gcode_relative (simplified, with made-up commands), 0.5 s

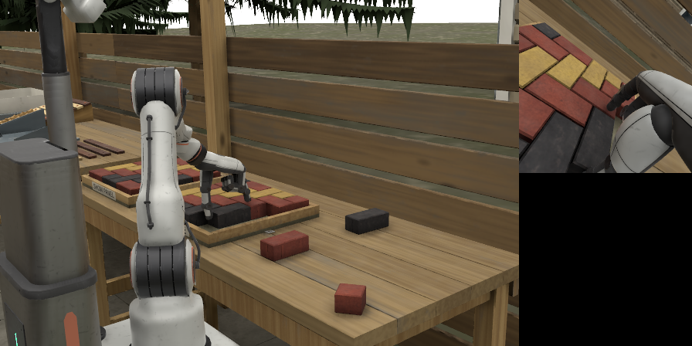R 511 458 70, 17 -1 -98, 98 1 17, 82, tips 21 -4 177, 21 134 178, 9 64 89, -14 61 79, -32 60 72. Base. Camera -478 -1096 630, 56 79 -25, 81 -59 -3

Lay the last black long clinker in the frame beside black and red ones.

G91 G1 X44.6 Y-43.3 Z38.1 A-0.3 B7.9 C-0.3 S82.4
M100 (thumb) 0.1 -5.0 -1.1
M100 (index) 0.0 2.6 0.0
M100 (middle) 0.0 -2.2 12.8
M100 (ring) 0.2 -2.3 9.7
M100 (little) 1.4 -3.6 9.7
